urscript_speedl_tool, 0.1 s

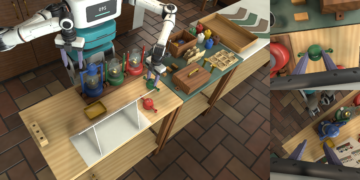R -241 807 834, 0 100 0, 100 0 -10, 66. L 210 1019 950, 0 100 0, 66 0 -75, 51. Base. Camera 1059, 8 76 65, 100 -10 0

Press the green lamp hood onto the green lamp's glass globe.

speedl(in_tool([0.000, 0.000, 0.000, 0.00, 0.00, 0.00]), a=5) # right
rq_move(124) # right
speedl(in_tool([-0.031, -0.028, -0.192, -0.01, -0.01, -0.09]), a=5) # left
rq_move(166) # left
set_base([0.000, 0.000, 0.00])
